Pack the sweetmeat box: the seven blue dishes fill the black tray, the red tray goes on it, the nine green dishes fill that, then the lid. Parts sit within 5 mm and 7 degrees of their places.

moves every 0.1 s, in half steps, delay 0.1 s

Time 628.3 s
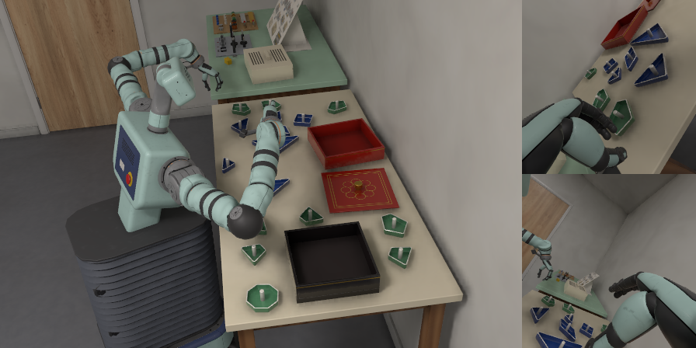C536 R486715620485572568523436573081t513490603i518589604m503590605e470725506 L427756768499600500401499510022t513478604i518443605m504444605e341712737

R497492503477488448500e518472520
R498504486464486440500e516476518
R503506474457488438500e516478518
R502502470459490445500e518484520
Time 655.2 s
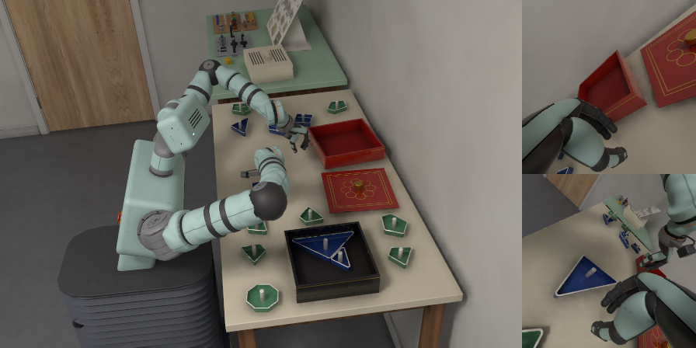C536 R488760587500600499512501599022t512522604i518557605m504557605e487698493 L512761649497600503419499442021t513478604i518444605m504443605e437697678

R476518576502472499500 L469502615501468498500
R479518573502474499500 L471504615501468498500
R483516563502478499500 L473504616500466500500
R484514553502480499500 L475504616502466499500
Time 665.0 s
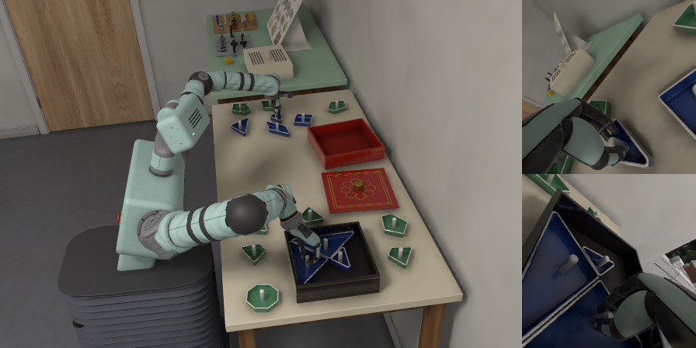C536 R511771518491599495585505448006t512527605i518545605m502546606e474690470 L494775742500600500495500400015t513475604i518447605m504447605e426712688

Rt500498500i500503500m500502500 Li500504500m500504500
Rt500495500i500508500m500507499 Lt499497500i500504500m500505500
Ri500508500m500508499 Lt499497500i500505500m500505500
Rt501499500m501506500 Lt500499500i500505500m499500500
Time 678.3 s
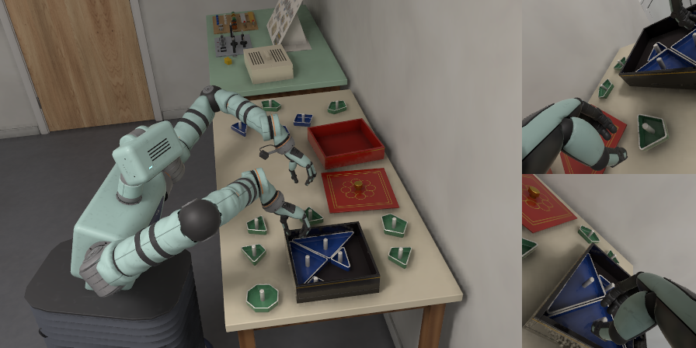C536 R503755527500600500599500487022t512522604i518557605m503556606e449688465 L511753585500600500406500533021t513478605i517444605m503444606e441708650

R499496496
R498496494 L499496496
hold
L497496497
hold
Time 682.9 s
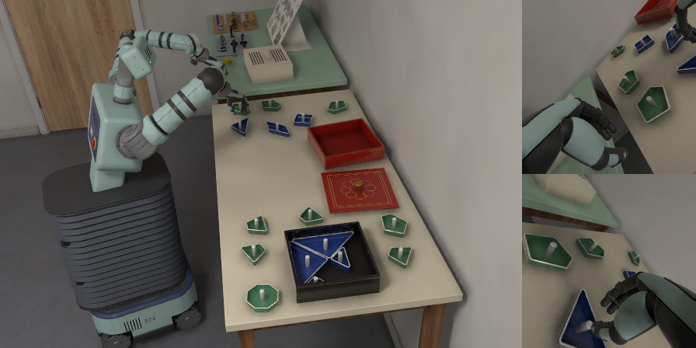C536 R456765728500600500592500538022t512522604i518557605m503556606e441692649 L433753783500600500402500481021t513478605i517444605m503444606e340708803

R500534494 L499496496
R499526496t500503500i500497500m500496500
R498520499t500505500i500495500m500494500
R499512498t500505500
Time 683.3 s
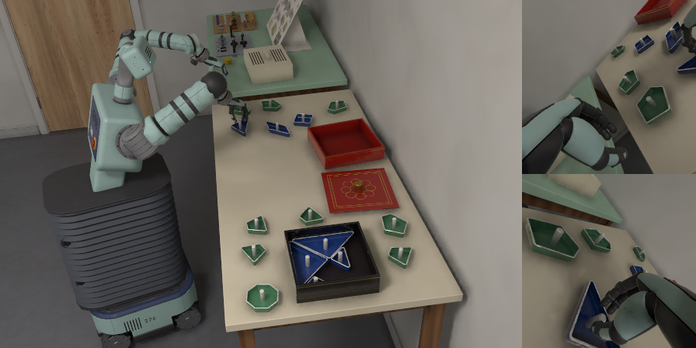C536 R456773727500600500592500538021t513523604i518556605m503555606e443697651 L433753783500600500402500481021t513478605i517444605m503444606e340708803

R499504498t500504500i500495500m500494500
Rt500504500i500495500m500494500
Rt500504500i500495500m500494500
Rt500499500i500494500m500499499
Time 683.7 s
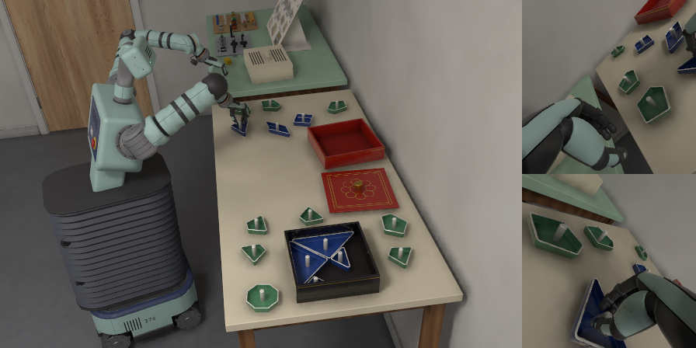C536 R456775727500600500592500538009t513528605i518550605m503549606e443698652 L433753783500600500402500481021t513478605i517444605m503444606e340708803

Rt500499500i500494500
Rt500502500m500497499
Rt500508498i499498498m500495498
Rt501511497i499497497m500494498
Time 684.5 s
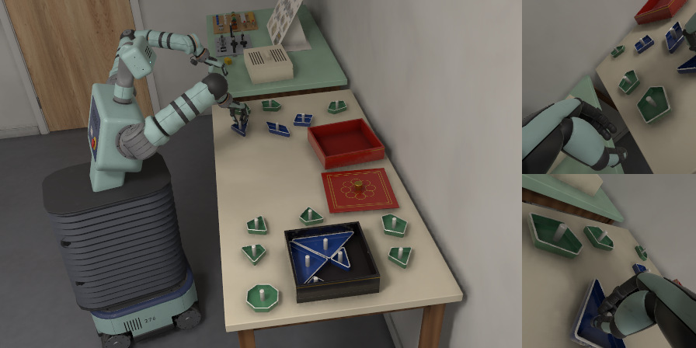C536 R456775727500600500592500538004t513529605i517544605m503548606e443698652 L433753783500600499402500481021t513478605i517444605m503444606e340708803

R500468494501498502500
R500466494501490502500
R499472496500480500500
R498482499500466500500t499506498i500498499m500494497
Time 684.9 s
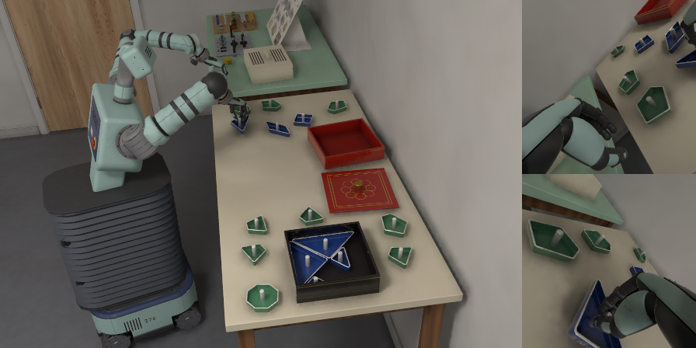C536 R456771727500600500591500541004t513530605i517544605m503548606e443696649 L433753783500600499402500481021t513478605i517444605m503444606e340708803

R498488499500454500500t499507498m500493497
R499492496500448500500t499508498
R497494497502446499500
R497496497502446501500
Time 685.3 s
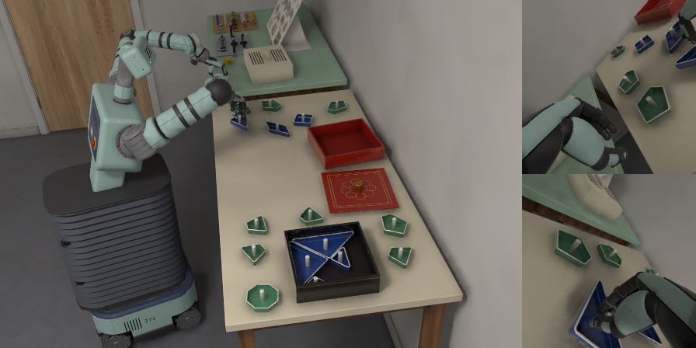C536 R456768727500600499573500568003t513530605i517543604m503547606e448699641 L433753783500600499402500481021t513478605i517444605m503444606e340708803

R497496497501444502500e517530472
R498494499500444500500
R498494499502444499500
R498496499501444502500
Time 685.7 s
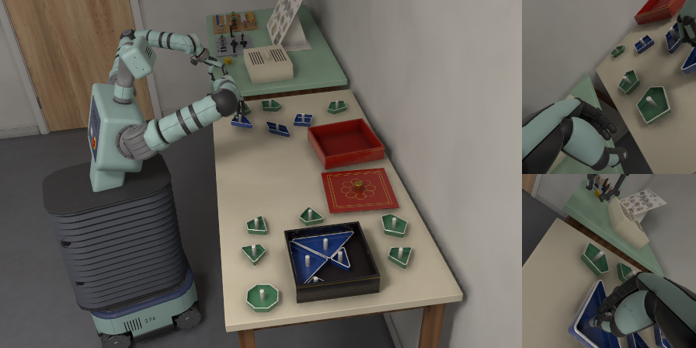C536 R456768727500600500539500592003t513530605i517544604m502547606e452705633 L433753783500600499402500481021t513478605i517444605m503444606e340708803

R499496496501446502500
R499496496502446499500
R498496499502448499500t498507497m501493496
R498496499500456500500
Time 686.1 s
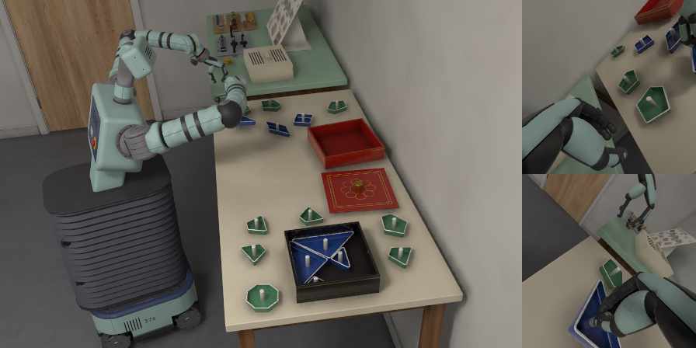C536 R456768727500600500498500600003t513530605i517544604m502548606e455715631 L433753783500600500402500481021t513478605i517444605m503444606e340708803

R497496497500464500500
R497496497500468500500
R498498499500472500500
R498498499502484499500
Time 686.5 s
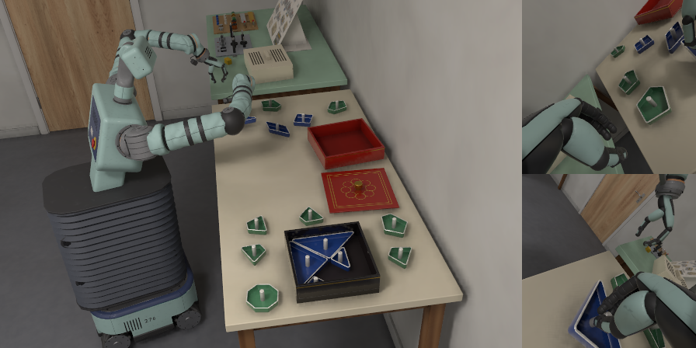C536 R455767727499600500469500595003t513530604i517543604m503547606e456722633 L433753783500600500402500481021t513478605i517444605m503444606e340708803

Rt497507498m501493497
hold
hold
R497500497501500498500
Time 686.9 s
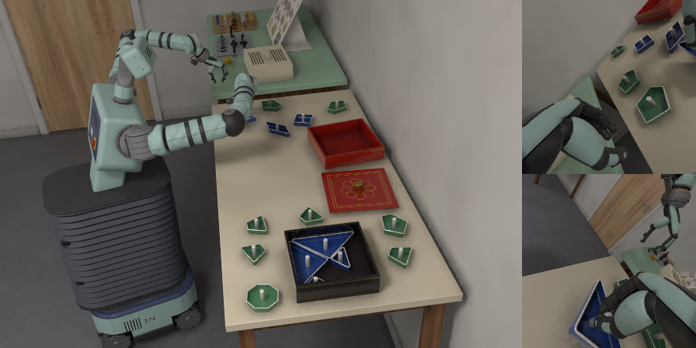C536 R455768727499600501462499592003t513530604i517543604m503547606e456724634 L433753783500600500402500481021t513478605i517444605m503444606e340708803

R496506495505500496500
R496510495506500498500
R496514495506500498500
R494518495506500498500
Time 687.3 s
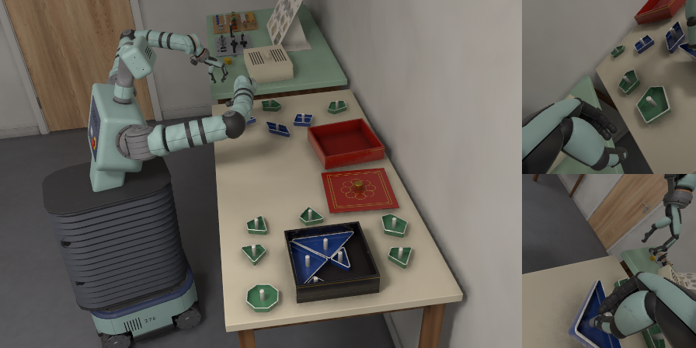C536 R455769727501600503462498592003t513530604i517543604m503548606e456725632 L433753783500600499402500481021t513478605i517444605m503444606e340708803

R497518497506500498500
R497514497
R499512496
R499508498
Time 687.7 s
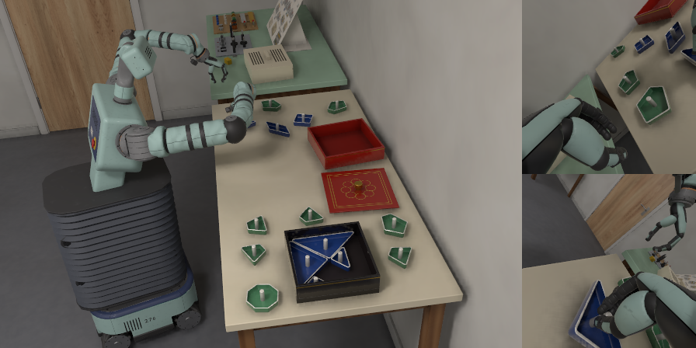C536 R455774726502600507462495592003t513530604i517543604m503548606e457728631 L433753783500600499402500481021t513478605i517444605m503444606e340708803

R498504499
hold
hold
hold
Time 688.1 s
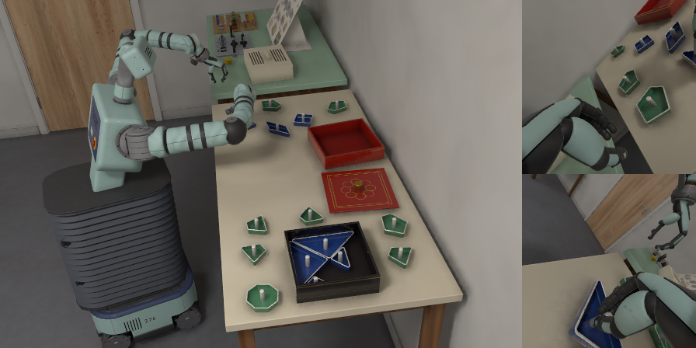C536 R455776726502600507462495592003t513530604i517543604m503547606e457729631 L433753783500600500402500481021t513478605i517444605m503444606e340708803

R499498498
Rt498504499i500499500m501496498
Rt499500500i500500501m500500501
Rt500499500i500501500m500501500
Rt500498500i500502500m500502500
Ri500503499m500502499
Rt500497500i500504500m500503500
Rt500494500i500509500m500507499
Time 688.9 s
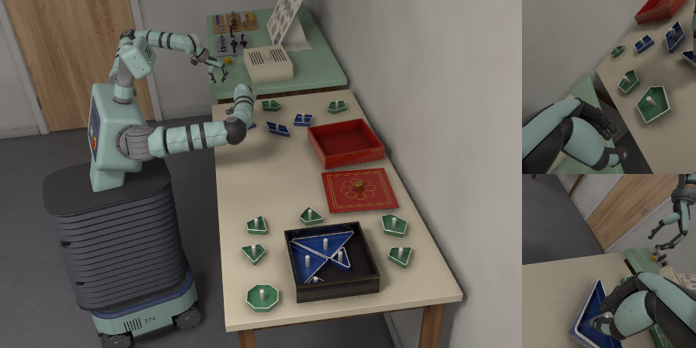C536 R455776726502600507462495592008t513527605i517545604m503550606e457730631 L433753783500600499402500481021t513478605i517444605m503444606e340708803

Rt500496500i500508501m500505499
Rt500498500i500506501
Rm501501500
R499496496
Ri500501500
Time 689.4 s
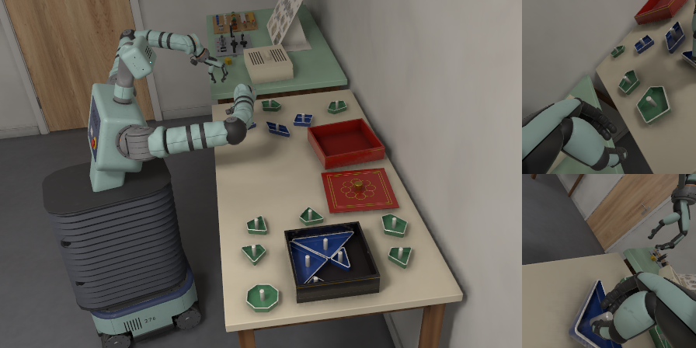C536 R455776726502600507462495592019t513523605i517554605m503555605e457730631 L433753783500600500402500481021t513478605i517444605m503444606e340708803

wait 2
R498494499
R498490499
R497482497e499488502
R499468496
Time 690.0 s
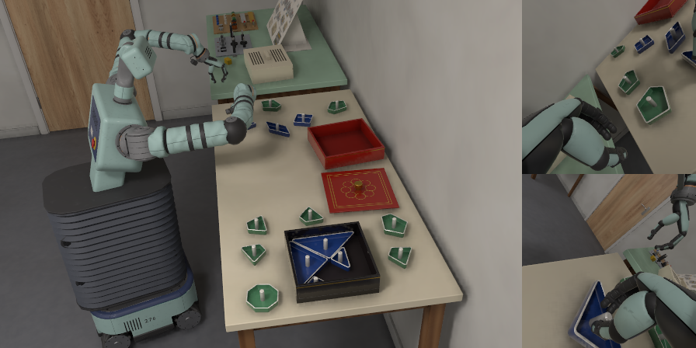C536 R455775726502600506462495592020t513523605i517555605m504556605e457729631 L433753783500600499402500481021t513478605i517444605m503444606e340708803

R499464498500508500500t500499500i500502500m500501500
R499474498500520500500
R499484498500534500500
R498490499498546501500
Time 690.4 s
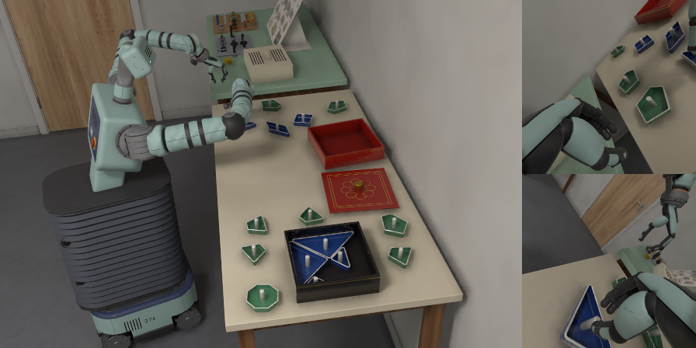C536 R455769726502600506469495595021t513523605i517556605m504556605e456724630 L433753783500600499402500481021t513478605i517444605m503444606e340708803

R499490498498552501500
R499492498500556500500
R498494499501558502500
R498496499499558502500
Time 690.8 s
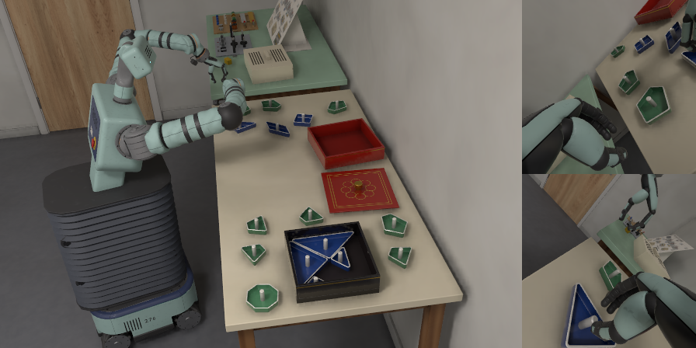C536 R455768727504600504507496600022t513522605i517557605m504557605e454713629 L433753783500600500402500481021t513478605i517444605m503444606e340708803

R500496500499558502500
R500496500499558502500
R499496498499560502500
R499496498501560502500e480468545
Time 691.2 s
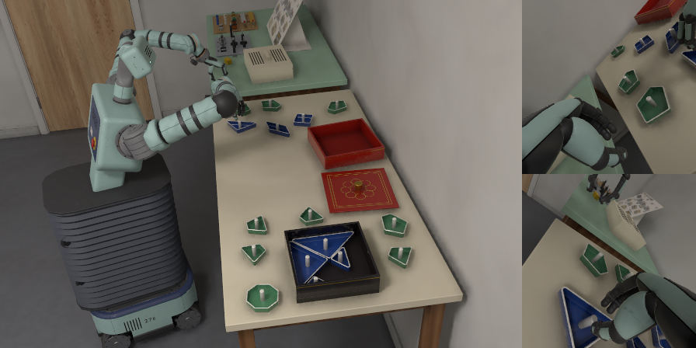C536 R455768727503600502549497587022t513522605i517557605m504557605e451704634 L433753783500600499402500481021t513478605i517444605m503444606e340708803

R500494500500558500500
R498494501500558500500
R498498499501558502500
R499498498501558502500
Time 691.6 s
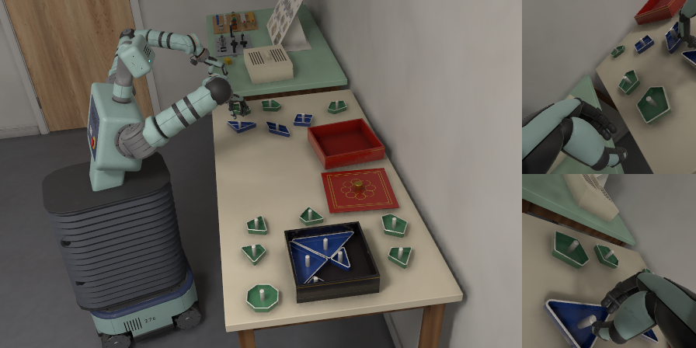C536 R455767727503600501582498557022t513522605i517557605m504557605e446697644 L433753783500600500402500481021t513478605i517444605m503444606e340707803

R501496498501552502500
R499496498501542502500
R498496499500536500500
R498496499500532500500
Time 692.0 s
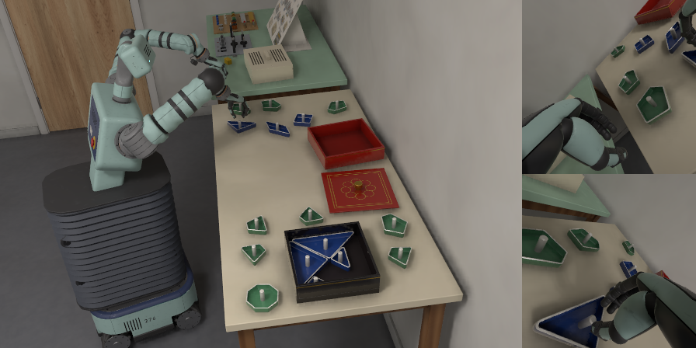C536 R456768727501600501598499522022t513522605i517557605m504557605e440693653 L433753783500600500402500481021t513478605i517444605m503444606e340707803

R499496498500524500500
R499496498
hold
hold
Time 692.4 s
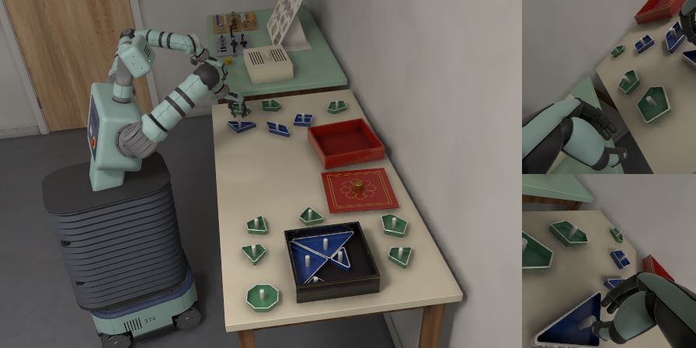C536 R456767728501600500600499504022t513522605i517557605m504557605e437692658 L433753783500600499402500481021t513478605i517444605m503444606e340707803

R499508498501500502500
R501520498
R501528498
R499530498t500504500i500497500m500497500
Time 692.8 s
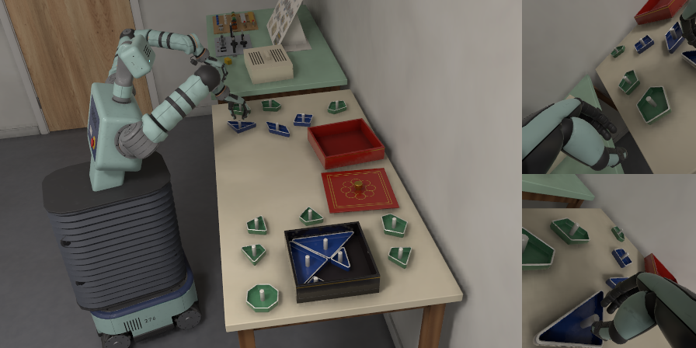C536 R456769727500600500600500504022t513522605i517557605m504557605e437694658 L433753783500600500402500481021t513478605i517444605m503444606e340707803

R498522499t500506500i500495500m500495500
R498510499500500500500i500495500m500495500
R499502496t500505500i500495500m500494500
Rt500505500i500495500m500495500
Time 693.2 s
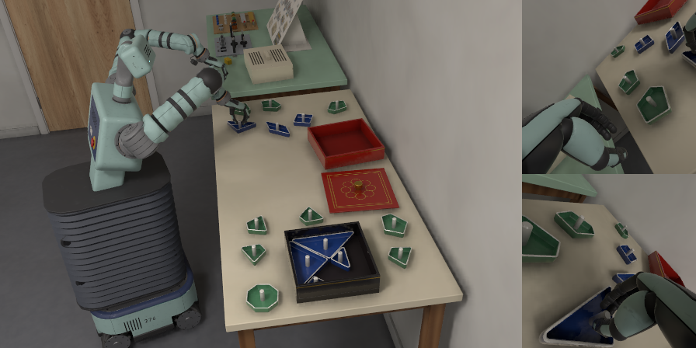C536 R456775728500600500600500504013t513527605i517553605m504552605e438696660 L433753783500600500402500481021t513478605i517444605m503444606e340707803

Rt500500499i500495500m500494500
R499498498t500499500i500494500m500498500
Rt500504499i500498499m500499499
Rt501510498i500498499m500499499
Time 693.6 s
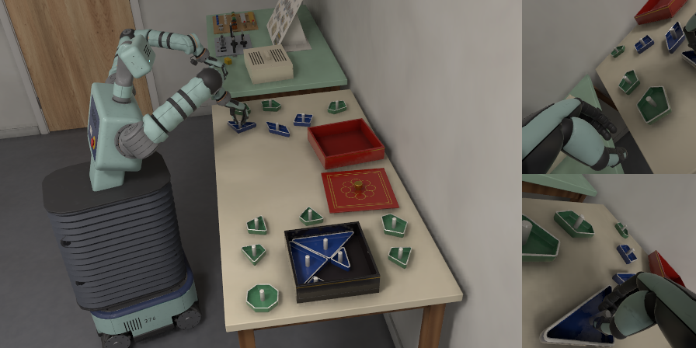C536 R456775728500600500600500504008t513527605i518548606m504548606e438697660 L433753783500600500402500481021t513478605i517444605m503444606e340707803

Rt501512497i500497498m500498499
hold
Ri500495498m500496498
hold
R499494498
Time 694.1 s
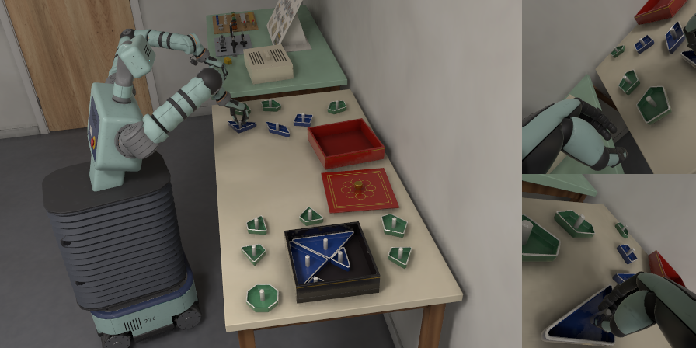C536 R456776728500600500600500504005t513531605i518548605m503548606e438697660 L433753783500600500402500481021t513478605i517444605m503444606e340707803

R499478498
R501460496500498500500
R505448488500488500500
R512444478500476500500
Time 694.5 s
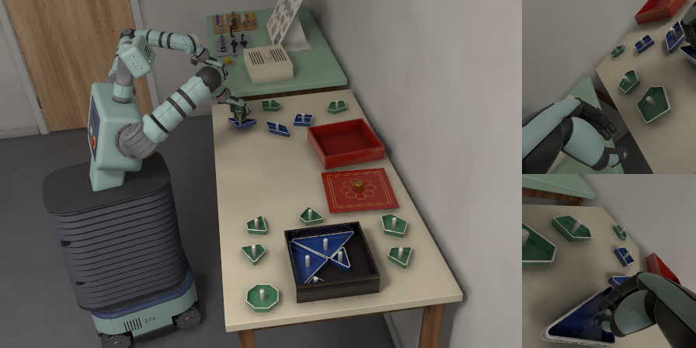C536 R456770727500600500600500506005t513531605i518548605m503548605e438695658 L433753783500600499402500481021t513478605i517444605m503444606e340707803

R521450465500460500500
R529456458500450500500e536504408
R533464455500446500500e534514403
R533468455500444500500e532526403
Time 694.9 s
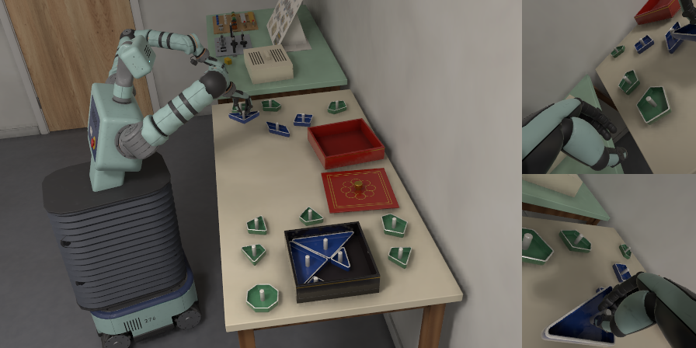C536 R462760720500600500593500537005t513531605i518548605m503548605e443692642 L433753783500600499402500481021t513478605i517444605m503444606e340707803

R532470453501444502500e526530403
R532474453501444502500
R532478453500442500500
R534480453500442500500
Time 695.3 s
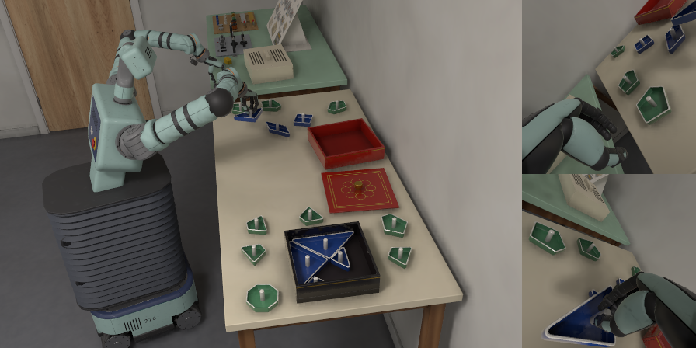C536 R470755710500600500569500573005t513531605i518548605m503548605e449697621 L433753783500600499402500481021t513478605i517444605m503444606e340708803

R532482453500444500500
R533482455502444499500
R533482455501444502500
R533484455500444500500
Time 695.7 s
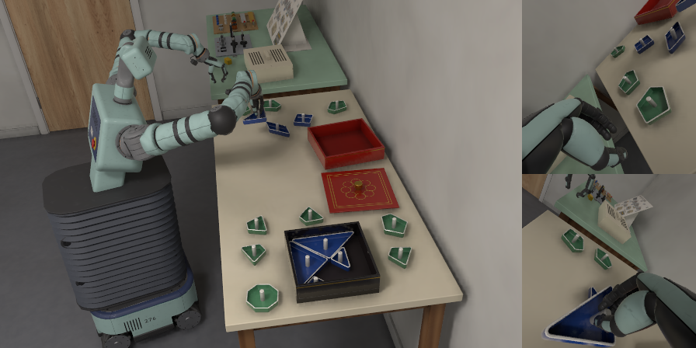C536 R476752701500600500537500593005t513531605i518548605m503548605e451706608 L433753783500600500402500481021t513478605i517444605m503444606e340708803

R528488461500450500500
R525490464500456500500
R517492474500466500500
R511496482500476500500
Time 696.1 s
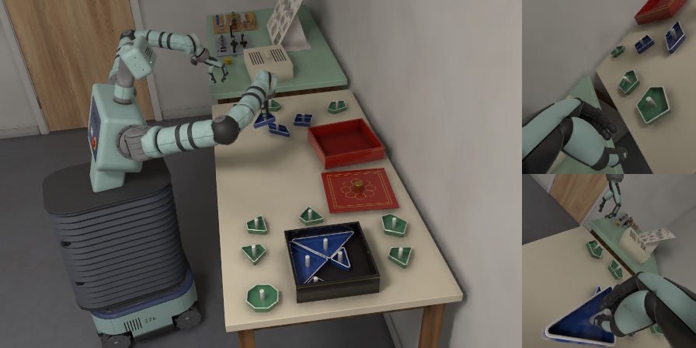C536 R484749692500600501496499600005t513531605i518548605m503548605e452713605 L433753783500600500402500481021t513478605i517444605m503444606e340708803

R504498491
R499498496
hold
hold
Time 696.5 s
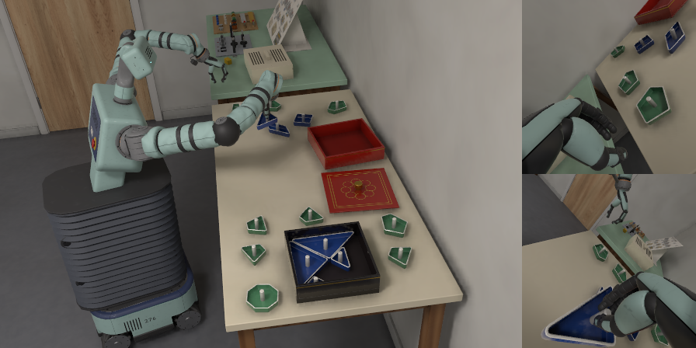C536 R485749690499600500488499599005t513531605i518548605m503548605e453715605 L433753783500600500402500481021t513478605i517444605m503444606e340708803

hold
hold
R498496501
R496496501t500508497i499494498
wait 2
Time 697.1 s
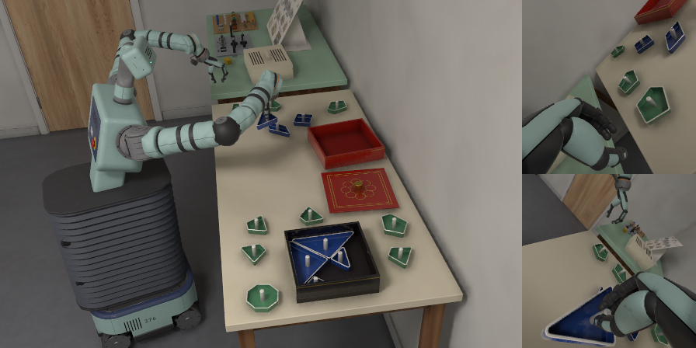C536 R485749691499600500489500599005t513531605i518548605m503548605e453715606 L433753783500600500402500481021t513478605i517444605m503444606e340708803

hold
B501499499
B503494496
B507486491
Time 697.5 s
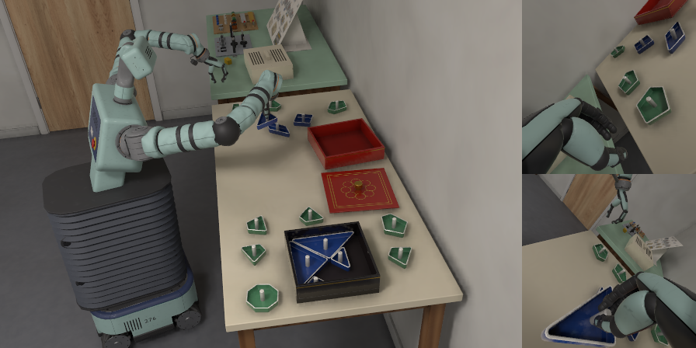C536 R485749691500600500489500599005t513531604i518548605m503548605e453715605 L433753782500600500402500481021t513478605i517444605m503444606e340708803

R502500493 B511478486
B515471481
B518465476
B520459472
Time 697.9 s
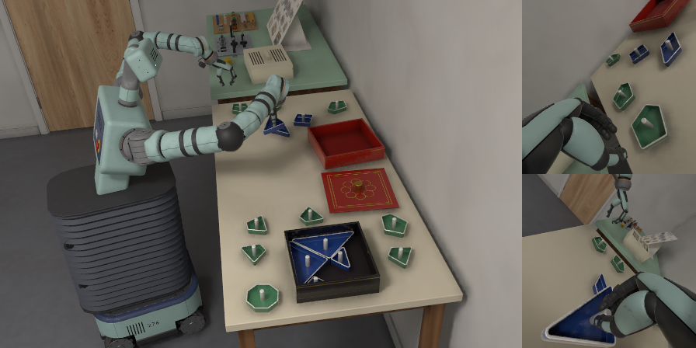C536 R493749677500600500493500600005t513531604i518548605m503548605e458715594 L446753771500600499401500485021t513478605i517444605m503444606e354708796

B522453469
B525449466
B527445463
B528441461
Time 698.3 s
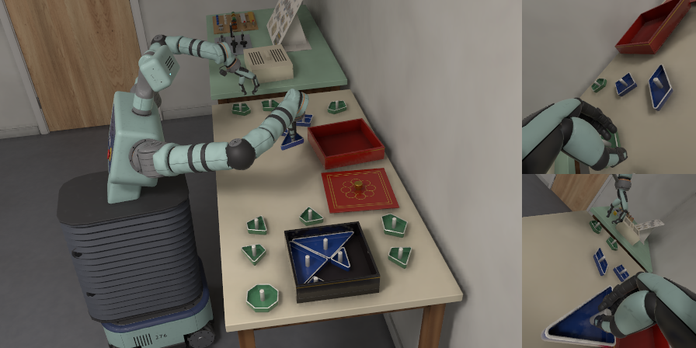C536 R510749646500600500502500600005t513531604i518548605m503548605e467715566 L471753744500600499400500495021t513478605i517444605m503444606e381708778

B529439460
B530438458
B530437458
B529438459
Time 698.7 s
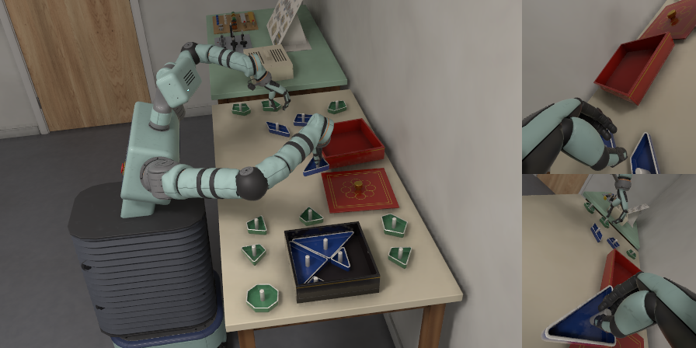C536 R526750609499600500513500599005t513531604i518548605m503548605e474715529 L498753710500600500400500505021t513478605i517444605m503444606e416708749

B528440460
B528442461
B527445463
B524449466
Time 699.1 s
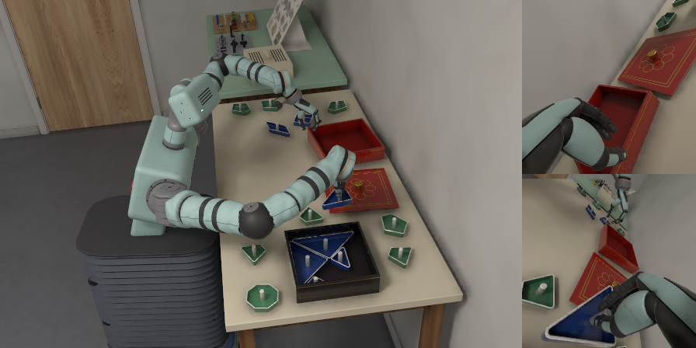C536 R538750563500600501525500597005t513531604i518548605m503548605e477715491 L523753667500600500402500518021t513478605i517444605m503444606e447708717

B522454469
B520459473
B517466477
B514472482
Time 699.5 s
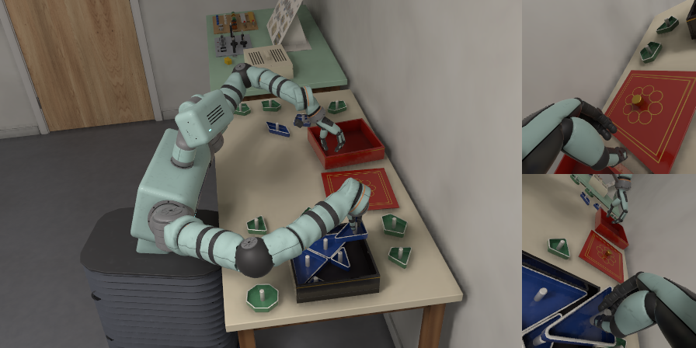C536 R544750521500600501536499593005t513531604i518548605m503548605e476715461 L541753627500600500404500529021t513478605i517444605m503444606e468708689

B510479486
B507487491
B503494496
hold
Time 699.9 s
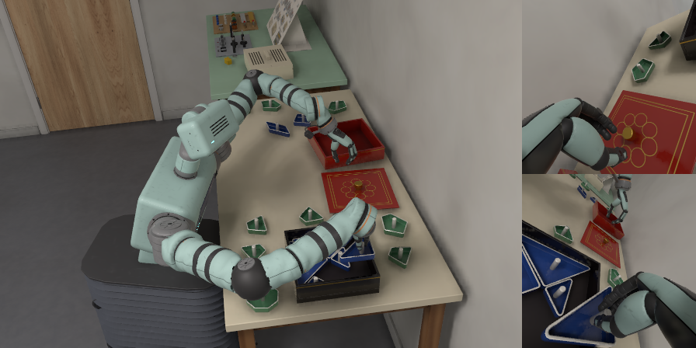C536 R545750504500600501540499592005t513531604i518548605m503548605e475715448 L547753610500600500406500533021t513478605i517444605m503444606e476708676

hold
hold
hold
hold
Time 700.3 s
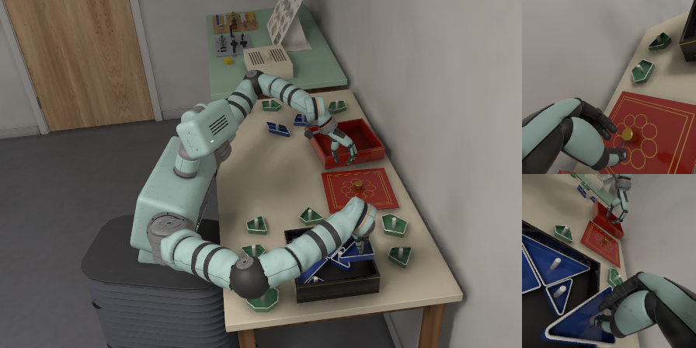C536 R545749505500600500540500592005t513531604i518548605m503548605e475715447 L547753610500600500406500533021t513478605i517444605m503444606e477708675

hold
hold
R497504497
R496514493499498498500
